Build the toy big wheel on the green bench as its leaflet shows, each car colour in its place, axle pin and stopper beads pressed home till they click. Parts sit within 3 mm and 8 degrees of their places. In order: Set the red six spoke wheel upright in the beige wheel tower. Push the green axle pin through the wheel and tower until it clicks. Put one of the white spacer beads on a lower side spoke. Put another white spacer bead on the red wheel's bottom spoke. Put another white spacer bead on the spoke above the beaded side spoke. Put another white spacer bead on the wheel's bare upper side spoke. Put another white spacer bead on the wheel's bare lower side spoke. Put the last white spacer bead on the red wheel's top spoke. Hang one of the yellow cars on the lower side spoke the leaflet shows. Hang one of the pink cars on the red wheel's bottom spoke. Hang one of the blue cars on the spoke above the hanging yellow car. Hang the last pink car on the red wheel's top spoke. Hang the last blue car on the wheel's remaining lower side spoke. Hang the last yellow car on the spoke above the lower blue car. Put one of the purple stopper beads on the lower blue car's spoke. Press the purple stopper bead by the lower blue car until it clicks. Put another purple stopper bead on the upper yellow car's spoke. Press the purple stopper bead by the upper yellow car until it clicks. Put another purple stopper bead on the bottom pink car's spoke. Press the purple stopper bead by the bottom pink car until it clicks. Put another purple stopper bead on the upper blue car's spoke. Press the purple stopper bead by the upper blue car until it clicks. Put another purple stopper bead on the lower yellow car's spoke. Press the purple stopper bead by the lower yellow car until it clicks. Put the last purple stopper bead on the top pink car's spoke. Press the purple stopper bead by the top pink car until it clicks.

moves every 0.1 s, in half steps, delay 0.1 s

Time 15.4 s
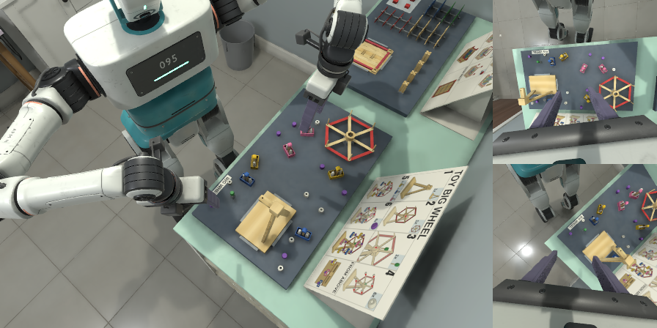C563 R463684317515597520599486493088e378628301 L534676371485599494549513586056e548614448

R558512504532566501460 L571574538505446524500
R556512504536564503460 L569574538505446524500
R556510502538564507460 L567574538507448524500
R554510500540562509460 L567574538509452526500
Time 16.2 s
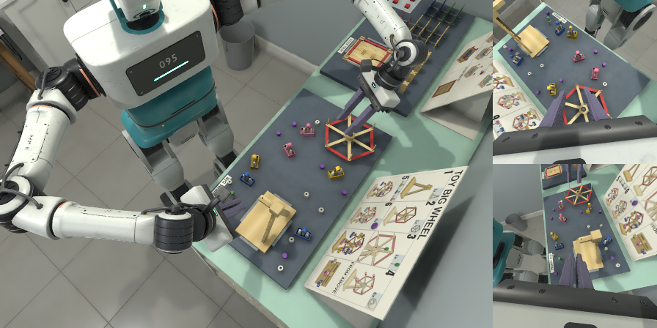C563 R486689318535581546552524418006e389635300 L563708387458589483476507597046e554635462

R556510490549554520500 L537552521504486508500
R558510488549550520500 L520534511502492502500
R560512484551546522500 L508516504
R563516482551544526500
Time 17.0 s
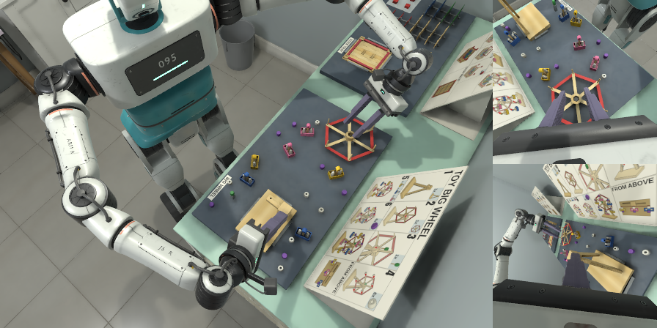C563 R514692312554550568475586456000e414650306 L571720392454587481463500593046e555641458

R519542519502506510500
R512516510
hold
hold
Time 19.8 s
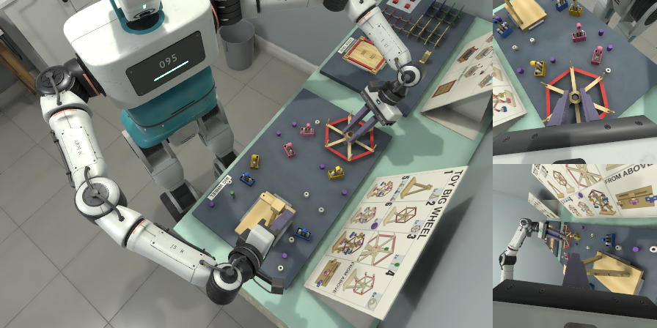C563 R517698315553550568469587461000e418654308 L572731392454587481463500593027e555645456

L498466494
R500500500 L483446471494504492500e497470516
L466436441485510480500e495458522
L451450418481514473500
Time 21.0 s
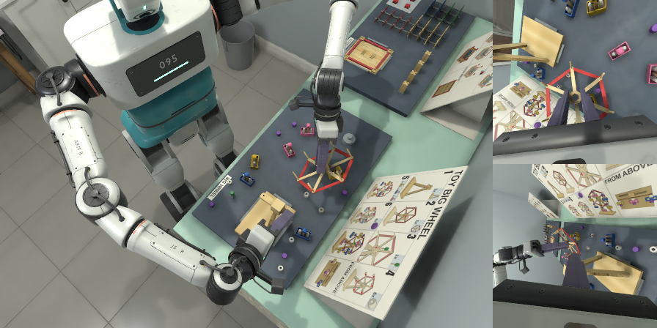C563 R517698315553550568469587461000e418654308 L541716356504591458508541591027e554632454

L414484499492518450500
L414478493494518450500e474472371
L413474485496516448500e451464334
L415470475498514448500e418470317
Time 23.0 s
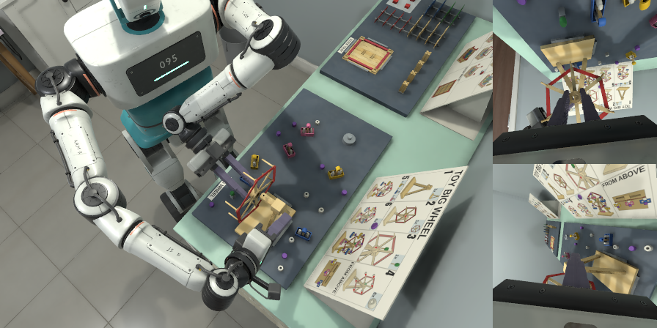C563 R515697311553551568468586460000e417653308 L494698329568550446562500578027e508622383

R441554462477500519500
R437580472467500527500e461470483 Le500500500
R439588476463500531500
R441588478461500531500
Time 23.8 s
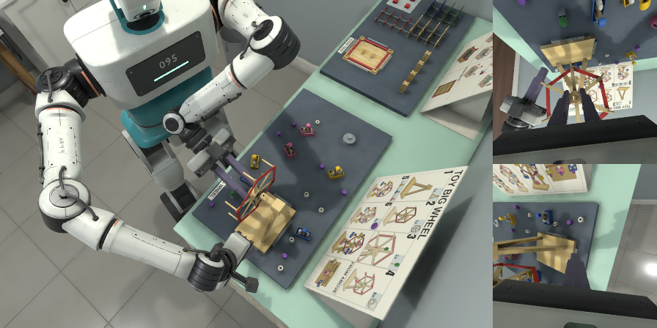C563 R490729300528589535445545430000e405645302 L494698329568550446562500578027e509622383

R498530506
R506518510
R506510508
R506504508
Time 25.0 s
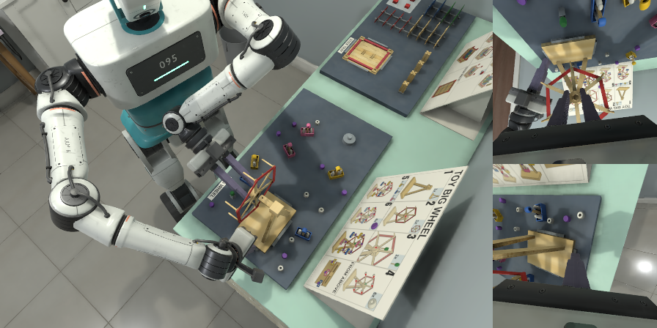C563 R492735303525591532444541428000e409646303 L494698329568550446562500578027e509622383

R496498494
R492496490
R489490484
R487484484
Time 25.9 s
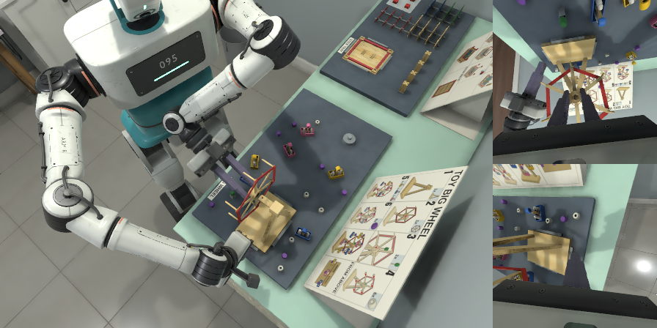C563 R489732300525591532444541428000e406645303 L494698329568550446562500578027e509622383

R510470502506500496500
R524438503514500490500
R544416509523500481500
R563408516533500473500
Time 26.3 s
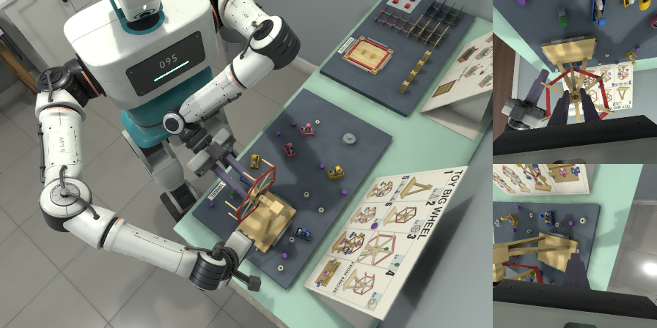C563 R493723300530587538446549431000e406644303 L494698329568550446562500578027e509622383

R573408520539500469500
R575416526539500469500
R575428540537500473500
R570440550531500477500
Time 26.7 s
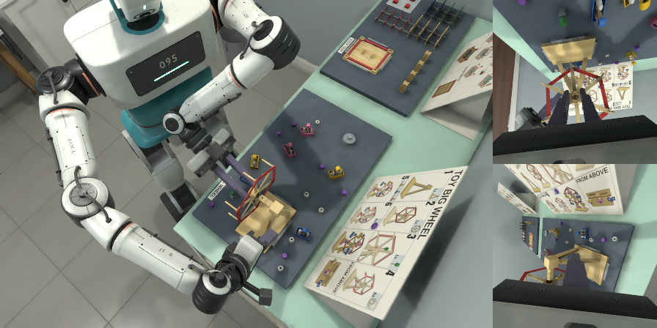C563 R509703305547564560460577449000e414649306 L494698329568550446562500578027e509622383

R546468549519500483500
R521492537512502490500
R507502520
hold
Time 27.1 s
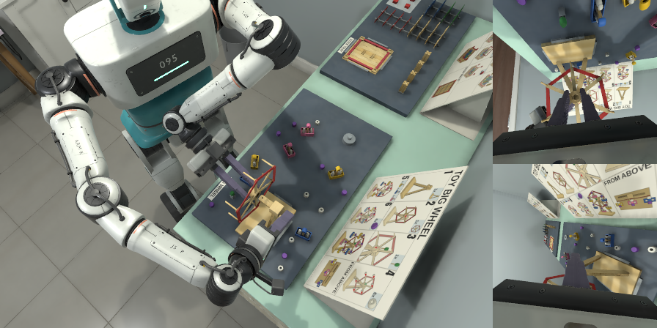C563 R517698315554550568469587461000e418654308 L494698329568550446562500578027e509622383

hold
hold
R498500500
R496500502e494488496 L502500498500498498500
R494500506e492490492 L504502498
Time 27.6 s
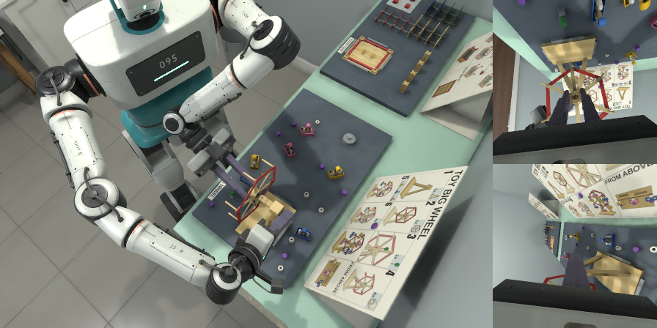C563 R517698315554550568469587461000e417654308 L494698329568550446562500578027e509622383

R494500506 L504502498
R496500502 L506500496
L508500494
L508500494
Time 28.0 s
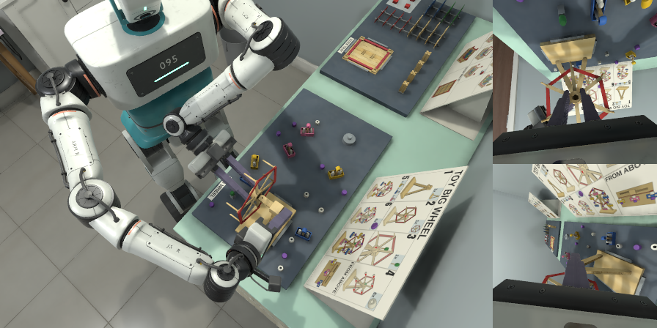C563 R516698316554550568469587461000e415653306 L495699329569550447562500579027e508623383

L508500494
L510500494
L510500494
L510500494
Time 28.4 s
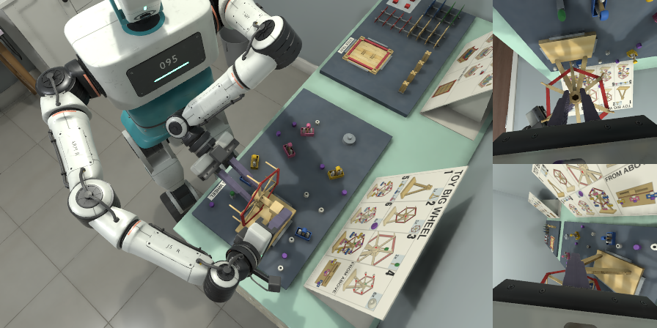C563 R516698316554550568469587461000e415653306 L497699327568550447562500579027e510623383

L510500494
L510500492
L510500492
L508500494
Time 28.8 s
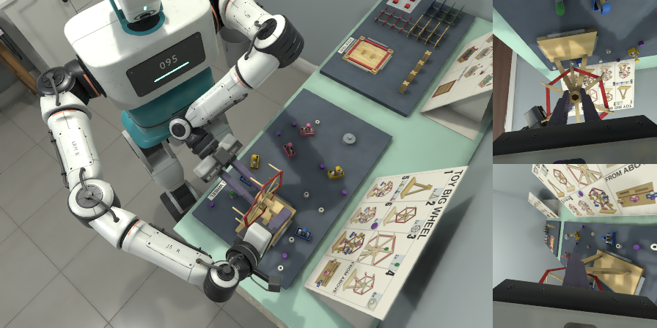C563 R516698316554550568469587461000e415653306 L499699326568550447562500579027e511622384

L508500494
L510500494
L510500494
L510500494
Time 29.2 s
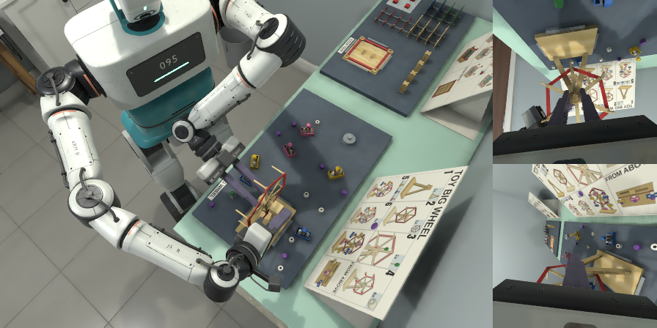C563 R516698316554550568469587461000e415653306 L501699324568550447562500579027e512622384

L510500494
L510500494
L510500494
L506500494
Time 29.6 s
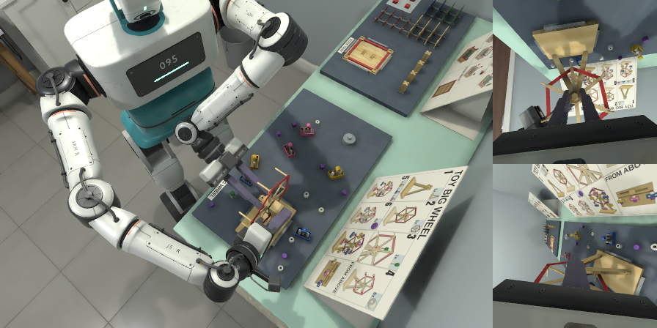C563 R516698316554550568469587461000e415653306 L503699323568550447562500579027e513622385

L500500498
hold
hold
L500500500500500500510
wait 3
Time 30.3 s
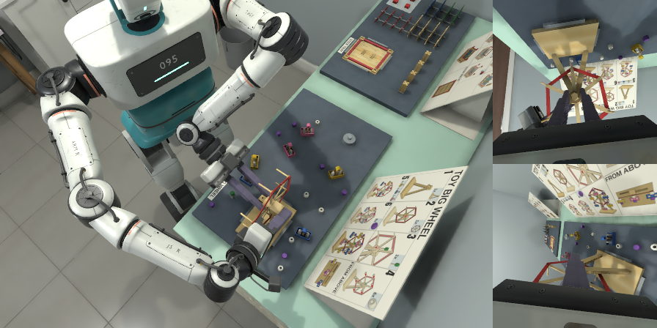C563 R516698316554550568469587461000e415653306 L504699322569550447562500579027e513622385

hold
hold
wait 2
L486500510
L473500521
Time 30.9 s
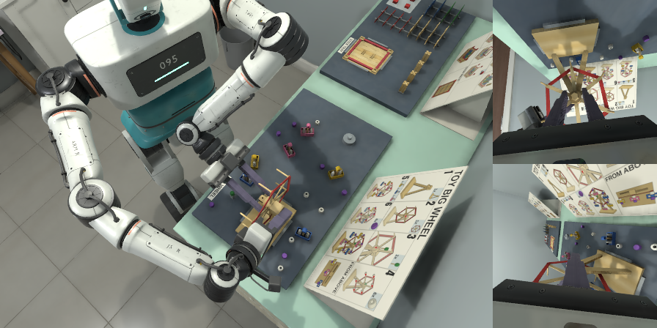C563 R516698316554550568469587461000e415653306 L504699322569550447562500579037e513622385

L461498531496496504500
L455498537488490512493
L457494533473480531500
L467492527460466547500e508500502
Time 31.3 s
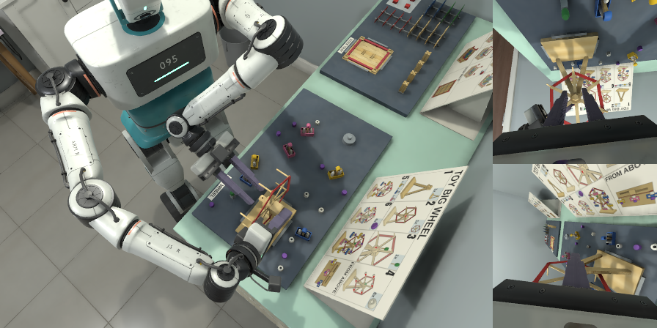C563 R516698316554550568469587461000e415653306 L496698328568550447559506581037e510623383

L475494523454458554500e498480504
L475500519454458554500e502490504
L477510517456456553500e510496506
L482518515458454555500e510508504
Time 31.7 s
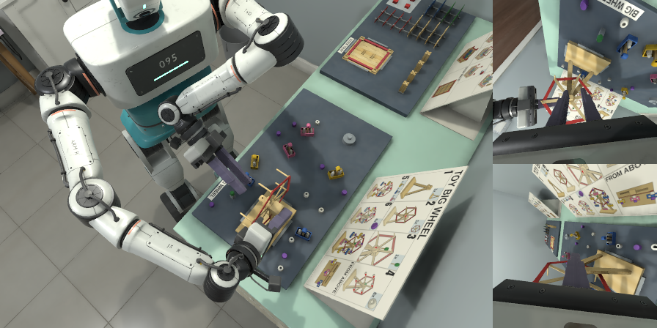C563 R516698316554550568469587461000e415652306 L489697334562558447524551583030e511622384

L484518511458454553500
L486520510460452553500e522524503
L486524508462450553500e516516503
L488524508464448553500e524528505
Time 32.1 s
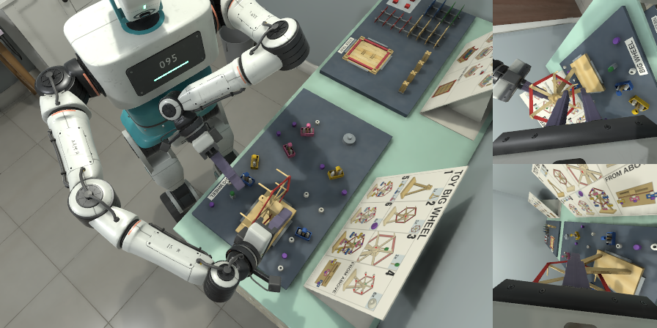C563 R516698316554550568469587461000e415652306 L485701337555565449470573561030e515625385

L488524508464446553500
L490524508466446553500
L488524508468446551500
L488526508468442551500
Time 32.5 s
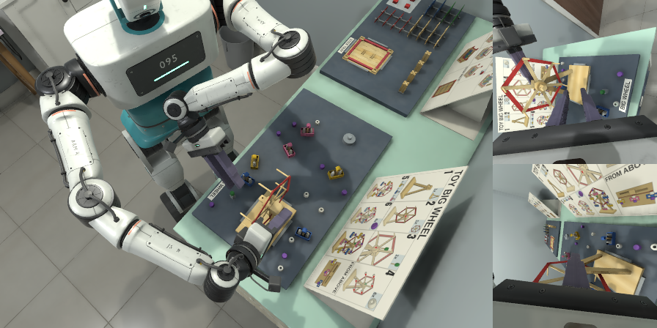C563 R516698316554550568469587461000e415652306 L483707338548573451424562519030e520634386

L490528506470440549500e518544507
L492530506472442549500e514530510
L490534506476444547500e516534509
L492534504479448543500
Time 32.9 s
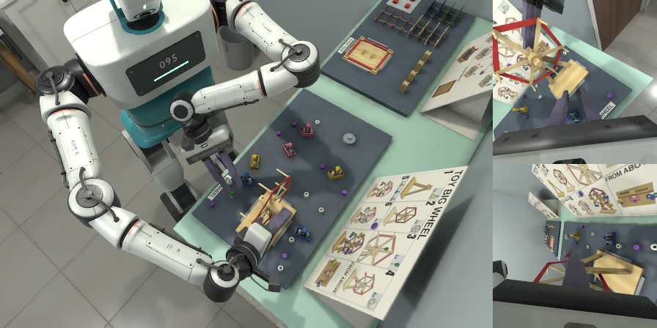C563 R516698316554550568469587461000e415652306 L480713340540578453409528469030e525644388

L494528502485462531500
L498518502491476518500
L498510502
L500504500498498502500
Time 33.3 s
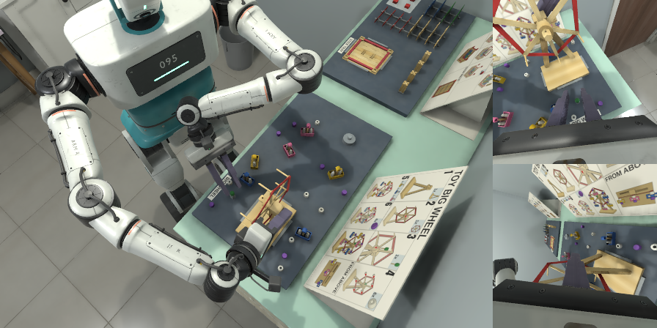C563 R516698316554550568469587461000e415652306 L479719341535582454419501441030e528652390

L500500500
hold
hold
L500518500
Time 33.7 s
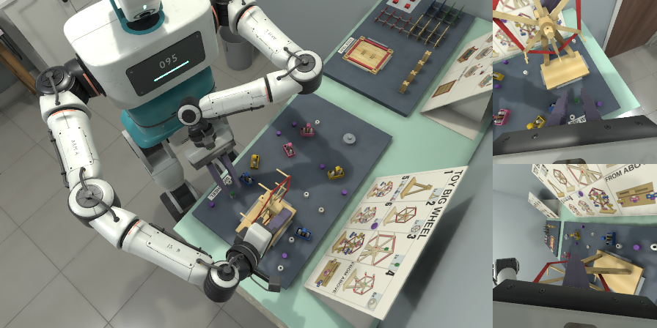C563 R516698316554550568469587461000e415652306 L479719341534582454420500440030e528653391

L498534500
L498540500
L498538502
L500528500
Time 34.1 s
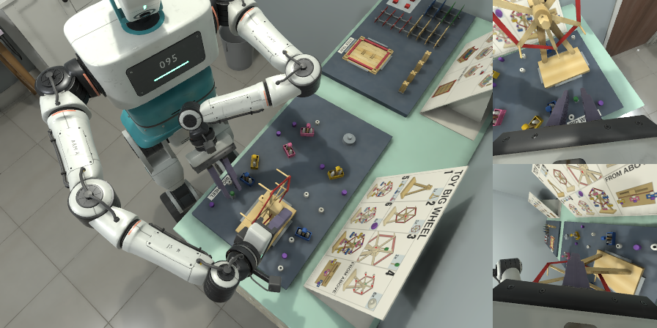C563 R516698316554550568469587461000e415652306 L479725341534582454420500440030e527656390

L500518500
hold
L500502500
L500500500500500500470
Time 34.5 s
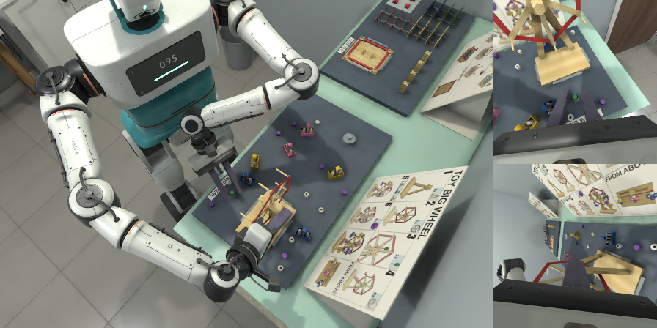C563 R516698316554550568469587461000e415652306 L479730341534582454420500440030e527659391

hold
hold
hold
hold
hold
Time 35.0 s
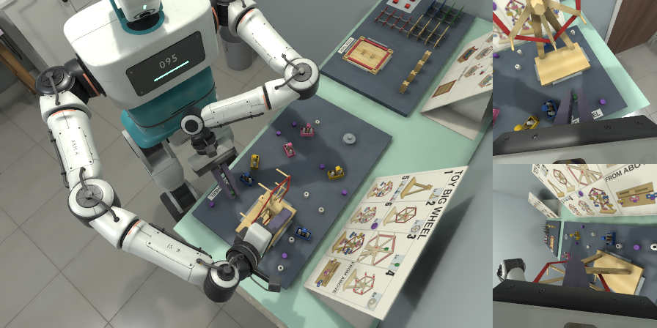C563 R516698316554550568469587461000e415652306 L479730341534582454420500440013e527659391

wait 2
L500486500
L500468500
L500444502500498500500
L500422502500496500500e498456494
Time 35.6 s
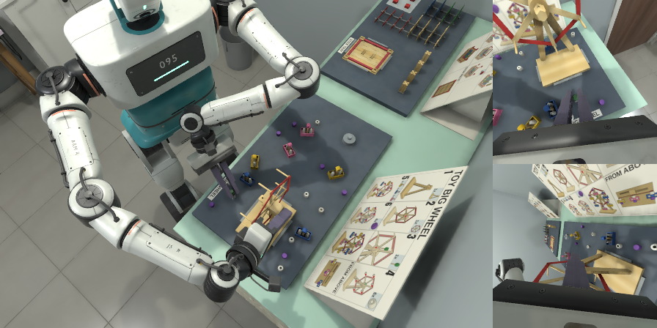C563 R516698316554550568469587461000e415652306 L479726341534582454420500440012e527657391

L502404498502492500500e496424490
L510396494502486500500e492394494
L523396481500484500500e496396506
L539402471500482500500e501408518
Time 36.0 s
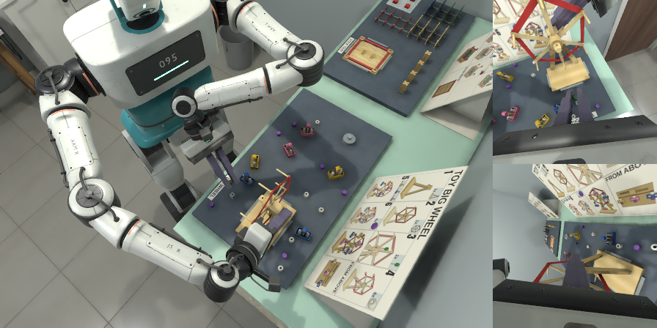C563 R516698316554550568469587461000e415652306 L480706341537582456424500435012e527641390

L557414458500480500500e503422524
L566428448500482500500e509452524
L570448444500486500500e511478518
L568468448498490498500
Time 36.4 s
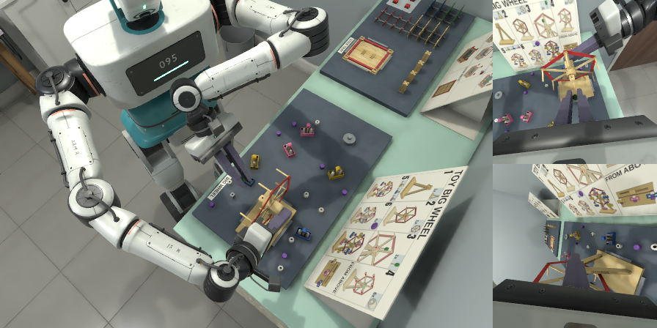C563 R516698316554550568469587461000e415652306 L491687332542582463434500425012e528625394

L551492462498494498500
L527510479498496498500
L510510492
L502504498
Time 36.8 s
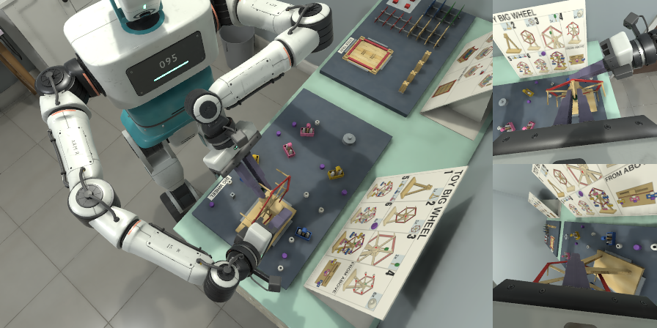C563 R516698316554550568469587461000e415652306 L502684323545582465438500421012e529625396

hold
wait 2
L500502500
L500506500
L500510500
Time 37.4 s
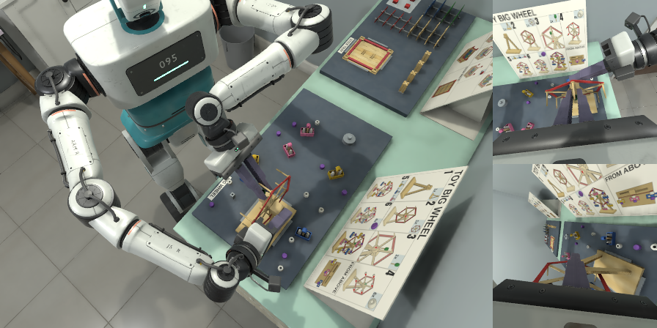C563 R516698316554550568469587461000e415652306 L503685323545582465438500421012e529625395

L498508500
L498506500
L500508500
L500510500
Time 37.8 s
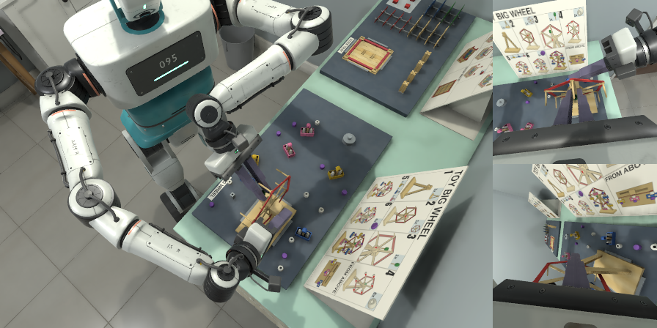C563 R516698316554550568469587461000e415652306 L502686323545582465438500421012e529626395

L500510500
L500510500
L500512500
L500512500
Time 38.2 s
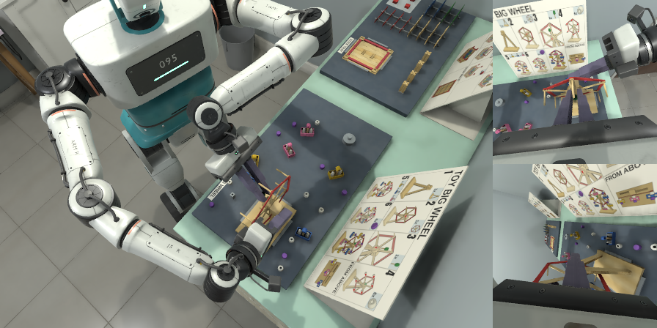C563 R516698316554550568469587461000e415652306 L502688323545582464438500421012e529627395

L500500500
hold
hold
hold
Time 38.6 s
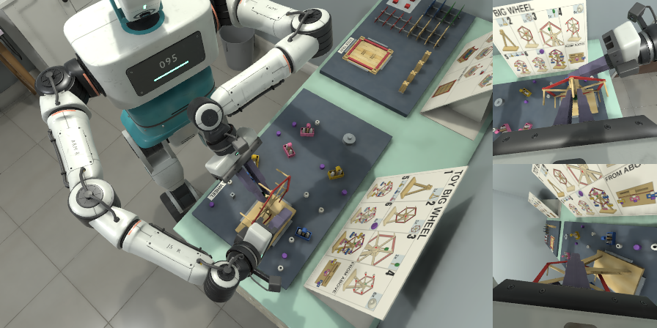C563 R516698316554550568469587461000e415652306 L502689323545582465438500421012e529627395

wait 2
L500506500
R500500498 L500514498
L500516498
L500514498
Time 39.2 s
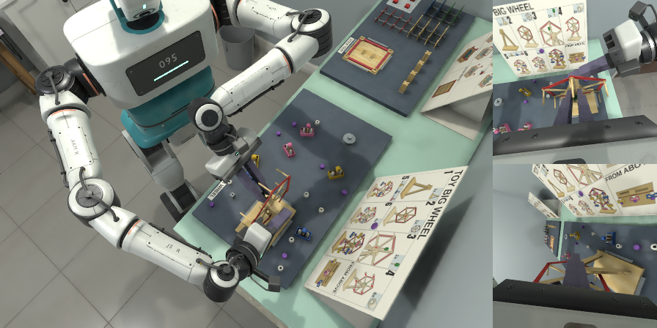C563 R516698316554550568469587461000e415652306 L502690323545582465438500421012e529628395

L500516498500502502500
L500516498
L500518498
hold
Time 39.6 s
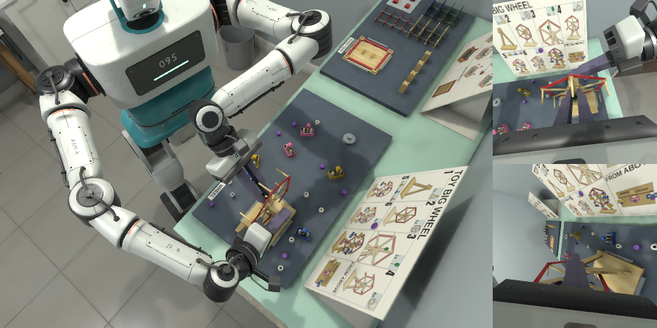C563 R516698316554550568469587461000e415652307 L502691323545582464438500422012e530629395

hold
hold
L500506498
L500502498
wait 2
L500500500500500500500
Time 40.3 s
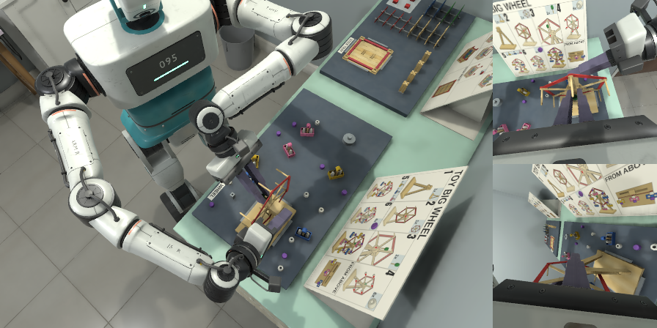C563 R516698316554550568469587461000e415652307 L502692323545582464438500422012e530629395

hold
hold
hold
L500500500500500500510
L500500500500500500509
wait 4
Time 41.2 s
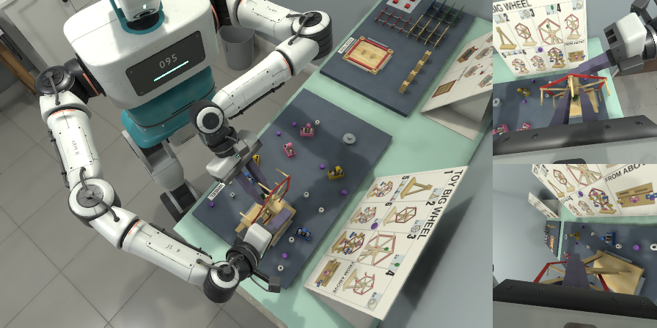C563 R516698316554550568469587461000e415652307 L502692323545582464438500422021e530629395

hold
hold
L494486504
L484472513
L477456523502504502500
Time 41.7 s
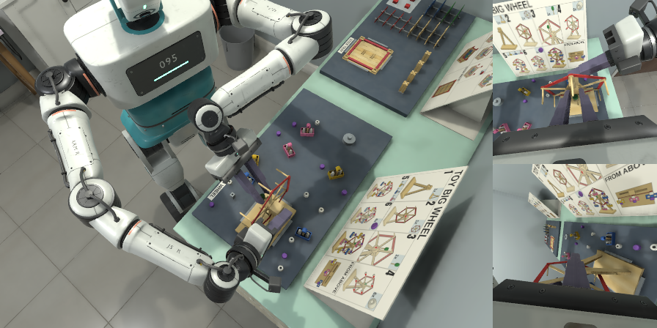C563 R516698316554550568469587461000e415652307 L501690324545582464438500422021e530628395

L475448539504510502511
L498460568510522504500
L525484593516534505500
L545510603520546505500
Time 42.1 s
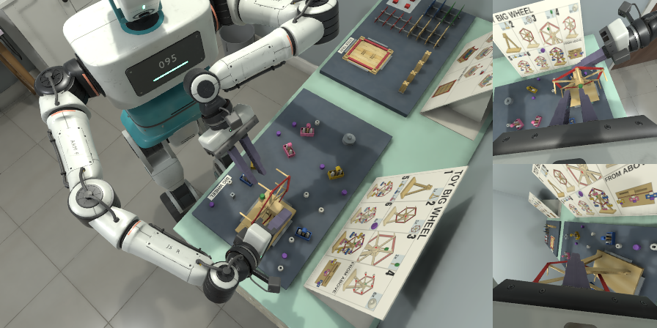C563 R516698315554550568469587461000e415652307 L499681336538585463428502430021e533623400

L553528600522556507500
L555536592522562509500
L553540586518564509500
L551540580514564510500
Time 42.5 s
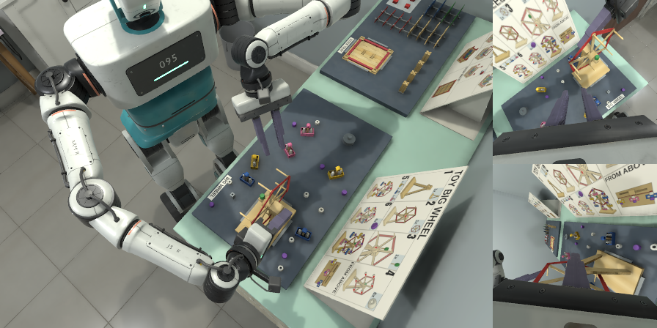C563 R516698316554550568469587461000e415652306 L510686357517592464405505468032e551630429

L549540576510566510500
L546540573506568510500
L548540570502568508500
L548542568498568510500
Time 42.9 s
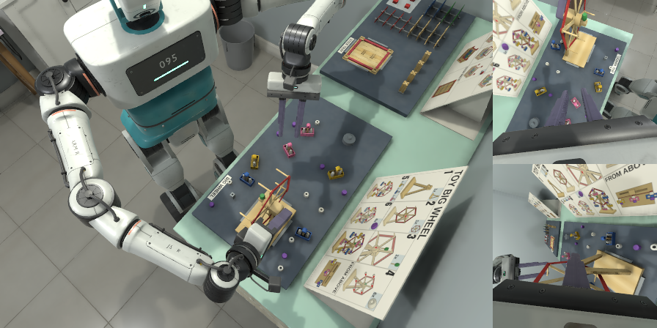C563 R516698316554550568469587461000e415652307 L521695374492594467402499518032e555642461

L548544570496568510500
L552548572492566510500
L554550574488566512500
L557556576484564513500
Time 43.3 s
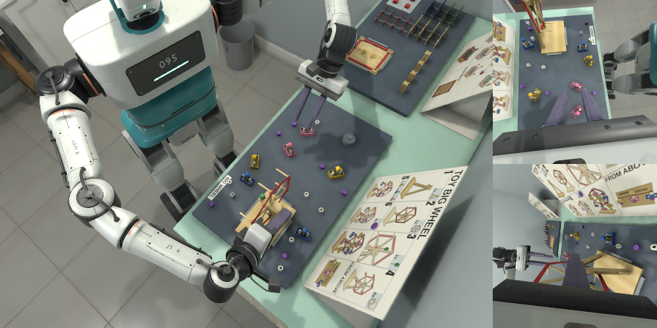C563 R516698316554550568469587461000e415652307 L532705390469591472423493564032e549647482

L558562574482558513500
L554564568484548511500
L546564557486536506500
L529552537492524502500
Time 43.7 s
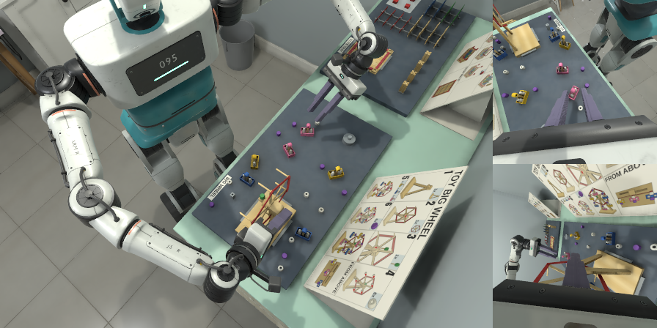C563 R516698316554550568469587461000e415652306 L544719405450583477455497589032e546649487

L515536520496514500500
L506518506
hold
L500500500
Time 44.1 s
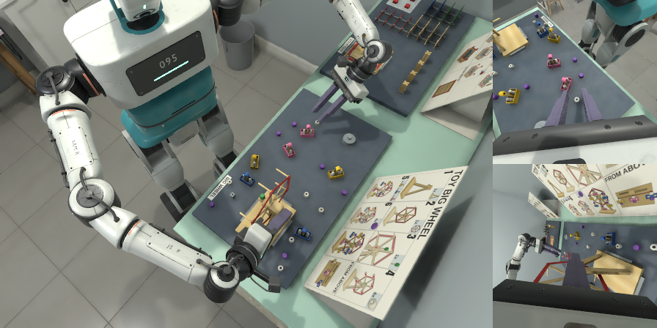C563 R516698316554550568469587461000e415652307 L547725409447582479463500593032e547650486

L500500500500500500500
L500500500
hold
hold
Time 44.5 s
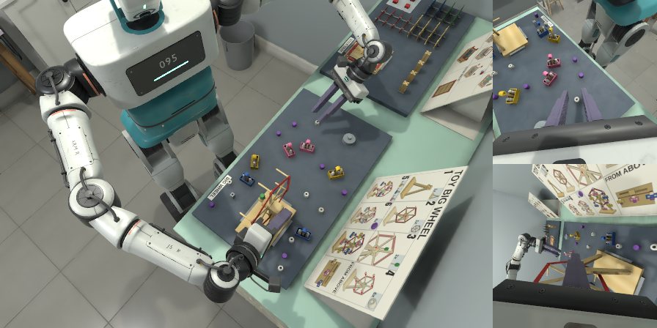C563 R516698316554550568469587461000e415652307 L547725409447582479463500593032e547650486

hold
hold
L500518500
L500536502
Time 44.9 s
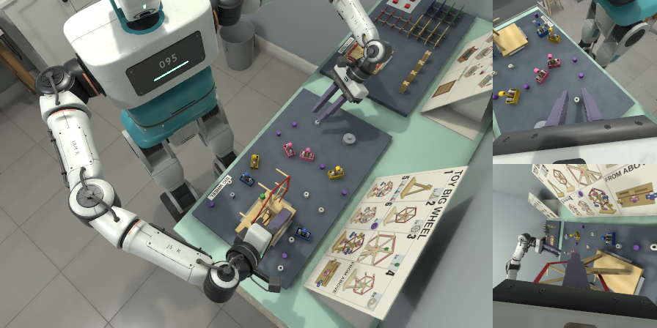C563 R516698316554550568469587461000e415652307 L547726409447582479463500593032e547650486

L498542502
L498540500
L500528500
L502516500e504496496
